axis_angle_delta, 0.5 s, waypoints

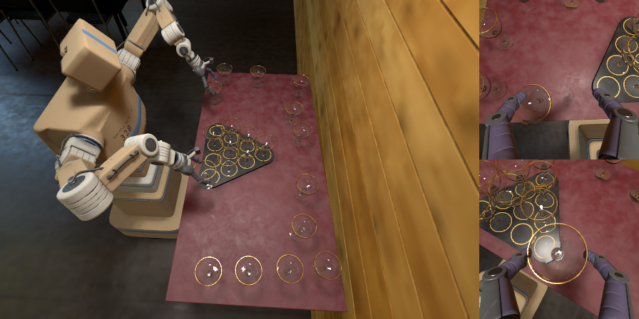R 447 -199 165, 47 24 -85, 45 -89 0, 84, tips 0 -53 146, 0 48 147. L 432 317 171, 50 -1 -87, 0 -100 1, 108, tips 0 63 146, 0 -62 147. Base. Camera 617 -687 1009, -3 55 -84, 100 5 0

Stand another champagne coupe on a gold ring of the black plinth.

right position: -1.6 10.5 -1.3; rotation: -0.06 0.09 0.99 2.1; gripper: 7.0; thumb: 0.0 1.5 0.0; index: 0.0 -2.1 -0.1
left position: 1.8 16.6 -2.0; rotation: 0.03 -0.19 0.98 7.5; gripper: 10.9; thumb: 0.0 0.0 0.0; index: 0.0 0.0 0.0
base: 0.0 0.0 0.0
